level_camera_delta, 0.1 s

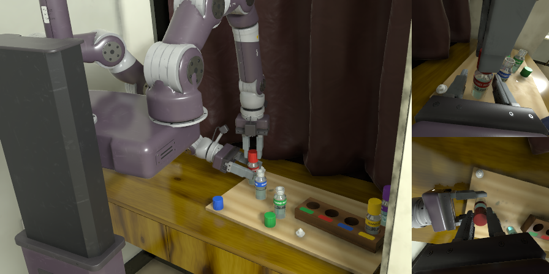R 105 646 1254, -1 100 0, 96 1 -27, 29. L 106 703 1254, 86 27 -43, -44 0 -90, 57. Base. Camera 770, -3 42 91, 100 6 0

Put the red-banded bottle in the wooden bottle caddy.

R503465497499499499494 L491497505 B500500500
